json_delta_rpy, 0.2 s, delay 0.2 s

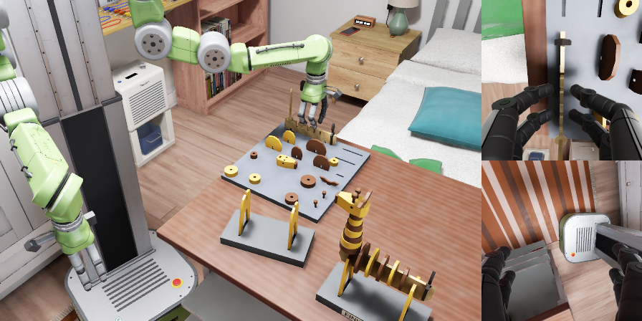R 392 -194 91, -23 0 -97, -97 1 23, 126, tips 18 -74 147, 18 74 147, -18 74 147, -18 -74 147. L 340 632 82, 0 2 -100, 24 -97 -2, 20, tips 19 18 146, 18 -18 147, -18 -18 146, -18 17 146. Base. Camera 1124 -289 855, -62 48 -62, 63 77 -3

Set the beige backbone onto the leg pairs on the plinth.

{"left": {"position": {"x": 0.0, "y": 0.4, "z": -17.9}, "rotation": {"roll": -0.2, "pitch": -0.1, "yaw": 0.0}, "grip": 0.15, "thumb": {"thumb_x": 0.0, "thumb_y": -1.2, "thumb_z": 0.0}, "index": {"index_x": 0.0, "index_y": 1.4, "index_z": 0.0}, "ring": {"ring_x": 0.0, "ring_y": -1.1, "ring_z": 0.0}}}
